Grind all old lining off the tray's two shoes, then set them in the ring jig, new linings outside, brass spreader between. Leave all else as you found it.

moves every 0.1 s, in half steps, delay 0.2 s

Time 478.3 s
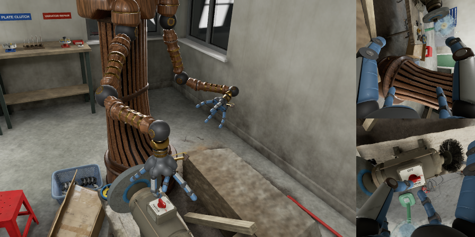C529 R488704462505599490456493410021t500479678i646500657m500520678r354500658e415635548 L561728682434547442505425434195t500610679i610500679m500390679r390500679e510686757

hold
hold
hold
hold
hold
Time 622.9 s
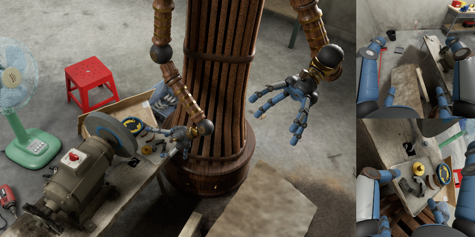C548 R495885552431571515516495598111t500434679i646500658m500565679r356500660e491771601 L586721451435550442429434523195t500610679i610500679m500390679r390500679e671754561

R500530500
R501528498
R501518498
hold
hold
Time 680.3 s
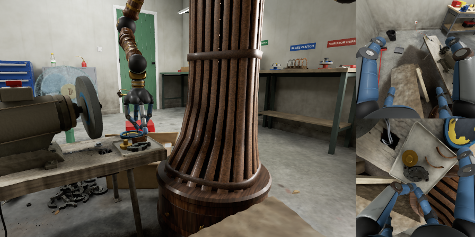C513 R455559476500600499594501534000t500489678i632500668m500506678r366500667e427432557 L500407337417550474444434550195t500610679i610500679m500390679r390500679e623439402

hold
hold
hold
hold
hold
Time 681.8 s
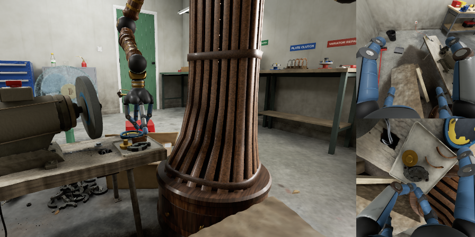C513 R455559476500600499594501534000t500489678i632500668m500506678r366500667e427432557 L500407337417550474444434550195t500610679i610500679m500390679r390500679e623439402

hold
R500504498t500497500i501500499m500503500r495500496
R498510496t500476504i507500495m500525505
R496512496t500452504i512500491m500548503
R496512496500498500500t500449501i512500491m500550501r489500490
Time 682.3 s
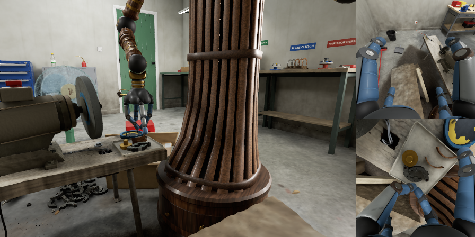C513 R455560476500600499594501534000t500488678i632500668m500508678r365500667e427432556 L500407337417550474444434550195t500610679i610500679m500390679r390500679e623439402

R496514496t500469497i509500493m500535498
R496514496502498500500m500521498
R496514496r493500494
R498514494m500505499
R496514494500498500500r497500497
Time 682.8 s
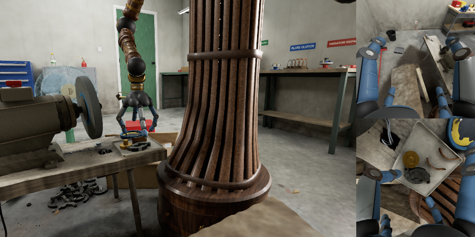C513 R454563475500600500593500536104t500437679i646500657m500561679r360500663e427433554 L500407337417550474444434550195t500610679i610500679m500390679r390500679e623439402

R496512496t500501500m500499500r497500497
R496512496
R496514496r495500496
R496514496500498500500
R496512496
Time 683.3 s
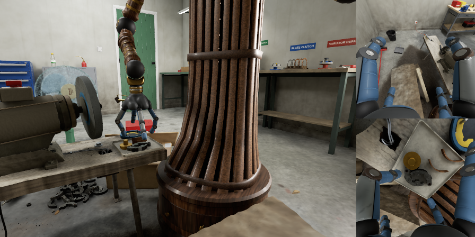C513 R453566474500600500593500536105t500437679i646500657m500563679r357500661e428434552 L500407337417550474444434550195t500610679i610500679m500390679r390500679e623439402

R496512496r499500499
R496514496
R498512498
R500506498
hold
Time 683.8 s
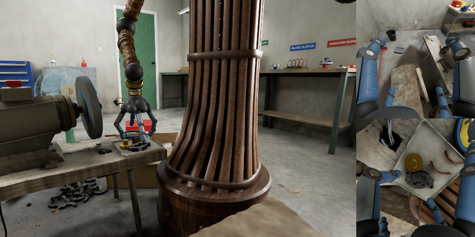C513 R452569474500600500593500537105t500437679i646500657m500563679r354500657e428435551 L500407337417550474444434550195t500610679i610500679m500390679r390500679e623439402

hold
hold
hold
hold
hold
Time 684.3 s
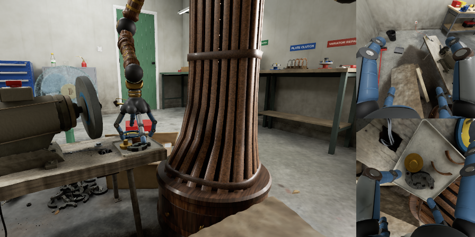C513 R452569474500600500593500537105t500437679i646500657m500563679r354500657e428435551 L500407337417550474444434550195t500610679i610500679m500390679r390500679e623439402

hold
hold
hold
hold
hold
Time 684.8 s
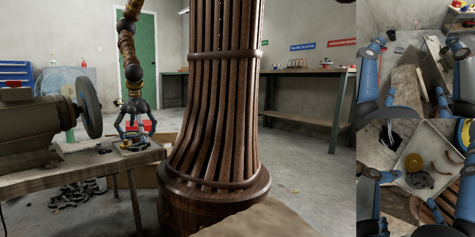C513 R452569474500600500593500537105t500437679i646500657m500563679r354500657e428435551 L500407337417550474444434550195t500610679i610500679m500390679r390500679e623439402

hold
hold
hold
hold
hold
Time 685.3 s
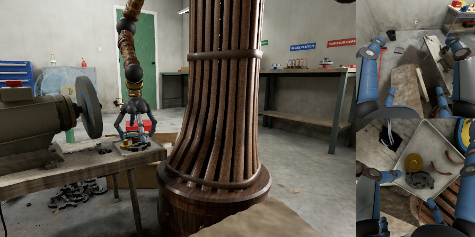C513 R452569474500600500593500537105t500437679i646500657m500563679r354500657e428435551 L500407337417550474444434550195t500610679i610500679m500390679r390500679e623439402

hold
hold
hold
hold
R500526498502498500500
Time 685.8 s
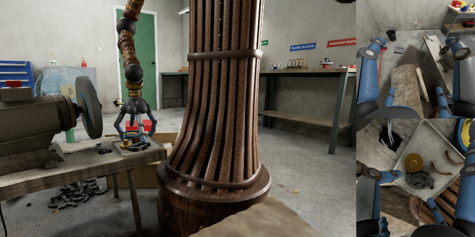C513 R452569474500600500593500537105t500437679i646500657m500563679r354500657e428435551 L500407337417550474444434550195t500610679i610500679m500390679r390500679e623439402

R500550498502496500500
R502550498
R500538500
R500530500
R498526498
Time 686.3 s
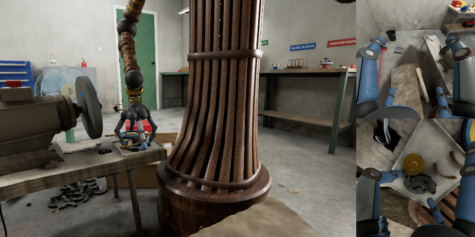C513 R452578474500600501592499539105t500437679i646500657m500563679r354500657e431439546 L500407337417550474444434550195t500610679i610500679m500390679r390500679e623439402

R500516498500496500500
R500506500500492500500
R498502502500492500500
R498502502500494500500
R498502502
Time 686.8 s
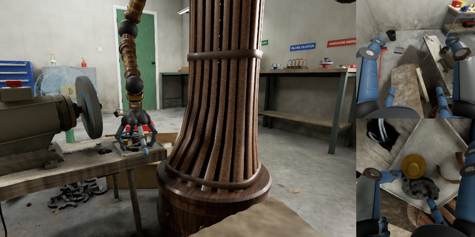C513 R452582474500600500591500542105t500437679i646500657m500563679r354500657e432440544 L500407337417550474444434550195t500610679i610500679m500390679r390500679e623439402

R500502500500498500500
hold
hold
hold
hold
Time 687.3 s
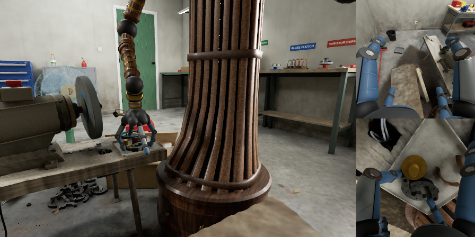C513 R451582475500600500589500545105t500437679i646500657m500563679r354500657e431439544 L500407337417550474444434550195t500610679i610500679m500390679r390500679e623439402

hold
hold
hold
hold
hold
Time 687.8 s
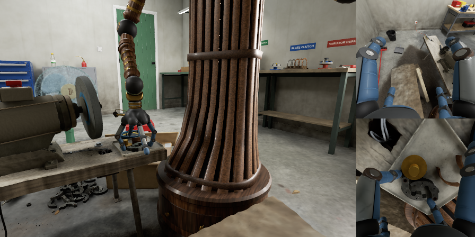C513 R451582475500600500590500545105t500437679i646500657m500563679r354500657e431439544 L500407337417550474444434550195t500610679i610500679m500390679r390500679e623439402

hold
hold
hold
hold
hold
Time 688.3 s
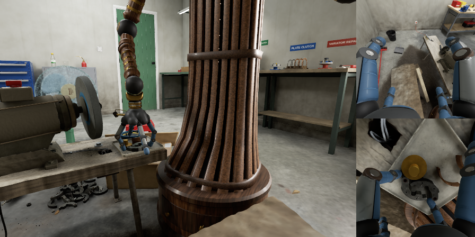C513 R451582475500600500589500545105t500437679i646500657m500563679r354500657e431439544 L500407337417550474444434550195t500610679i610500679m500390679r390500679e623439402

hold
hold
hold
hold
hold
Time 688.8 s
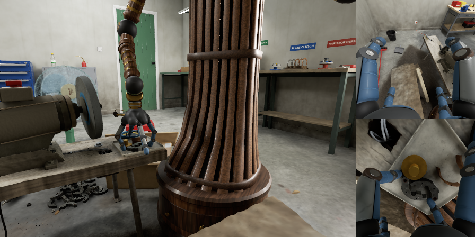C513 R451582475500600500589500545105t500437679i646500657m500563679r354500657e431439544 L500407337417550474444434550195t500610679i610500679m500390679r390500679e623439402

hold
hold
hold
hold
hold
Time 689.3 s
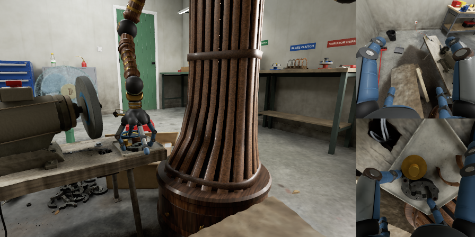C513 R451582475500600500590500545105t500437679i646500657m500563679r354500657e431439544 L500407337417550474444434550195t500610679i610500679m500390679r390500679e623439402

hold
hold
hold
hold
hold
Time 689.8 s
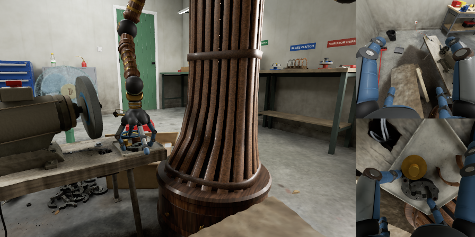C513 R451582475500600500589500545105t500437679i646500657m500563679r354500657e431439544 L500407337417550474444434550195t500610679i610500679m500390679r390500679e623439402

hold
hold
hold
hold
hold
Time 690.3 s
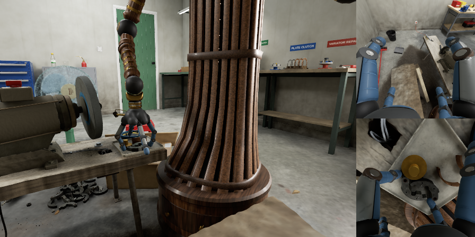C513 R451582475500600500589500545105t500437679i646500657m500563679r354500657e431439544 L500407337417550474444434550195t500610679i610500679m500390679r390500679e623439402

hold
hold
hold
hold
hold
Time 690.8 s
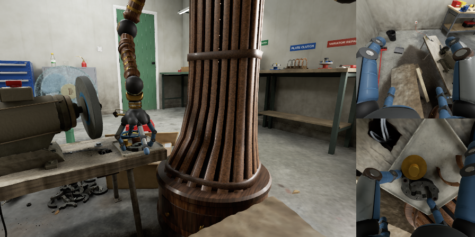C513 R451582475500600500589500545105t500437679i646500657m500563679r354500657e431439544 L500407337417550474444434550195t500610679i610500679m500390679r390500679e623439402

hold
hold
R500502500t500504500m500496500
Rt500505500m500495500
Rt500505500m500494500
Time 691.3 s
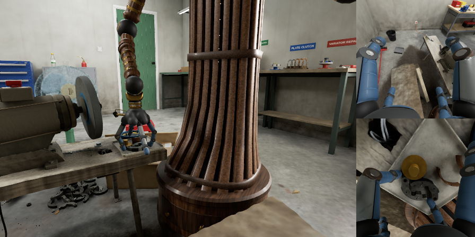C513 R451582475500600500589500545105t500438679i646500657m500563679r354500657e431439544 L500407337417550474444434550195t500610679i610500679m500390679r390500679e623439402

Rt500505500m500494500
Rt500506500m500494500
Rt500501500m500494500
Rt500505499i499500501m501492498r501500501
Rt500516495i496500503m501476492r505500504
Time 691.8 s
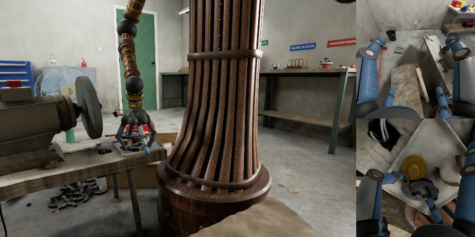C513 R451582475500600500590500545092t500445679i646500657m499556680r354500657e431439544 L500407337417550474444434550195t500610679i610500679m500390679r390500679e623439402

Rt500528490i492500506m501462485r507500506
Rt500531488i492500507m500459482r508500506
Ri492500506m500458483r508500506
Ri492500506r508500506
Ri491500506m500458482r508500505
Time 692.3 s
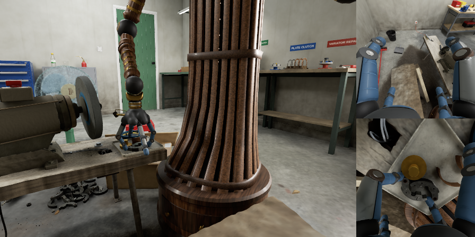C513 R451582475500600500590500545087t500446678i639500664m500554679r363500664e431439544 L500407337417550474444434550195t500610679i610500679m500390679r390500679e623439402

Rr508500505
Ri501500499r508500505
Rr508500505
Rr509500505
Rr508500504
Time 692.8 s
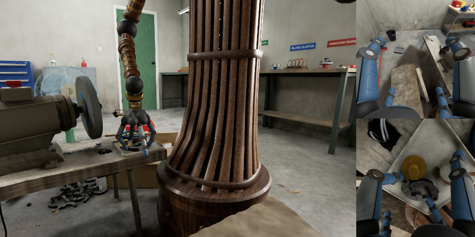C513 R451582475500600500589500545087t500446678i624500674m499554679r373500671e431439544 L500407337417550474444434550195t500610679i610500679m500390679r390500679e623439402

hold
Rr505500502
hold
hold
R500488498
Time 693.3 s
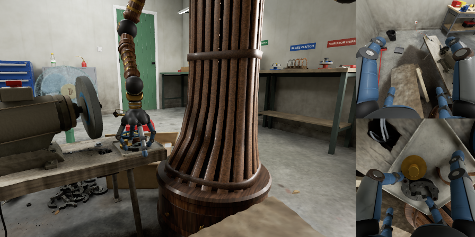C513 R451582475500600500589500545087t500446678i624500674m499554679r383500676e431439544 L500407337417550474444434550195t500610679i610500679m500390679r390500679e623439402

R500472500
R504458502
R508446504
R512438506
R512438506
